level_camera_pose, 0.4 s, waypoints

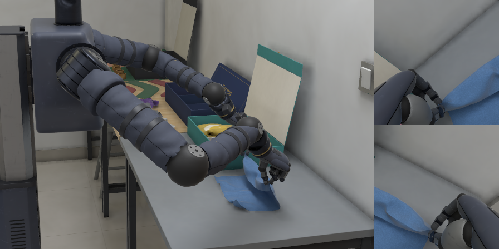R 253 662 1532, -9 96 26, 96 2 28, 0, tips 16 40 123, 17 55 124, 7 44 65, -10 42 58, -22 41 53. L 204 663 1768, 1 100 -4, -99 1 -17, 0, tips 16 -40 123, 16 -55 124, 7 -45 65, -10 -42 58, -21 -41 53. Base. Camera 1556, 1 31 95, 100 -2 0
R563666633491596526596502528000t500500500i500500500m500500500r500500500l500500500 L551666692501600496401501483000t500500500i500500500m500500500r500500500l500500500 B500500500

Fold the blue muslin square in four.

R558669632485596524596509525000t500503499i501497499m500501499l500501498 L547669691496600498402495483000t499497499i500502500
